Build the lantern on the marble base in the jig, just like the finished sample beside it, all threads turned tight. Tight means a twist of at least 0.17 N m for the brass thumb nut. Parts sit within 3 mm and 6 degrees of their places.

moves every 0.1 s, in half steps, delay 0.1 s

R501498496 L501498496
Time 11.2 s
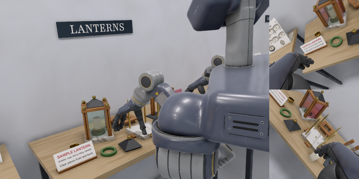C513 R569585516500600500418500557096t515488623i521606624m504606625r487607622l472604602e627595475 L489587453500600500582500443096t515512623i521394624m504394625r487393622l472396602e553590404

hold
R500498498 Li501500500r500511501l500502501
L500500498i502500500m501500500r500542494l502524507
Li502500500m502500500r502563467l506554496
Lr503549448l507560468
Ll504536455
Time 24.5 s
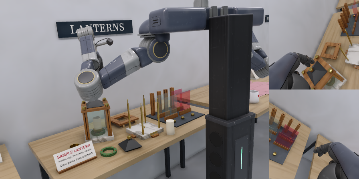C513 R637543607500600500451500587096t515488623i524605624m506606625r490540566l478539559e670552544 L449544533500600500496500400096t515512623i523394624m506394625r490460566l478461560e454538445

hold
hold
hold
hold
hold
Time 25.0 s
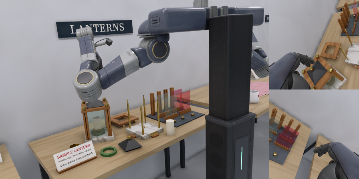C513 R636542607500600500451500587096t515488623i524605624m506606625r490540566l478539559e670552544 L449544533500600500496500400096t515512623i523394624m506394625r490460566l478461560e453538445

hold
L488506496500496500500t500493501i500508501m500508500
L474518496500490502500t500488501m500512500
R500500500 L458538494499484504500t500492501i500507501m500505500
L447558491501480504500t500496500i501504500m500504500
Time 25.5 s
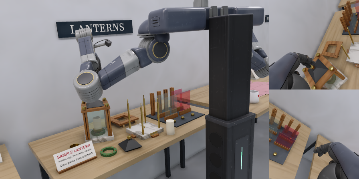C513 R636542607500600500451500587096t515488623i524605624m506606625r490540566l478539559e670552544 L446546532500600500500500400089t515505624i523402625m506401625r490460566l478461560e454539445

L439574488501478504500t500492501i500505501m500505500r500500499l500500499e530542484
L435582489499476506500t500499500i500502500m500503500r499500500l501500500e528538490
L435586489499476506500r500500501e527538494
L437586491499476506500r500500501
L441586492499478506500
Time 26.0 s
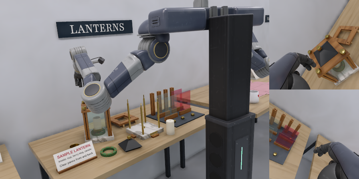C513 R636542607500600500451500587096t515488623i524605624m506606625r490540566l478539559e670552544 L429567530496600499521500402078t515500625i523407626m506406625r490460566l479461559e461550441

L445588492499480504500
L448592493499480504500e523532507
L452592493499482504500
L459594492499484504500
L466596495499486504500
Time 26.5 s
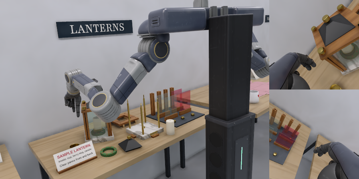C513 R636542607500600500451500587096t515488623i524605624m506606625r490540566l478539559e670552544 L413592528493600497539500408080t515501624i523406626m506406625r490460566l479461560e468559444

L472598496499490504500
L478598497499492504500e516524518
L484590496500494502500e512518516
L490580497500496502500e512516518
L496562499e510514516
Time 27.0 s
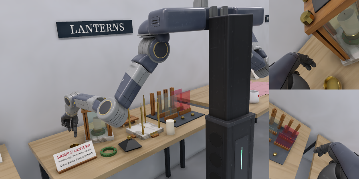C513 R636542607500600500451500587096t515488623i524605624m506606625r490540566l478539559e670552544 L406619527492600495548500412080t515501624i523406626m506406625r490460566l479461560e473567449

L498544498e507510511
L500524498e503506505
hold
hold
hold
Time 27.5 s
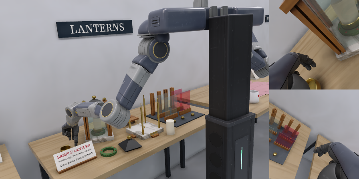C513 R636542607500600500451500587096t515488623i524605624m506606625r490540566l478539559e670552544 L405630527491599495548500413080t515501624i523406626m506406625r490460566l479461560e474569451

L487494494
L471488490500498500500
L458486486
L454486486
L463492489
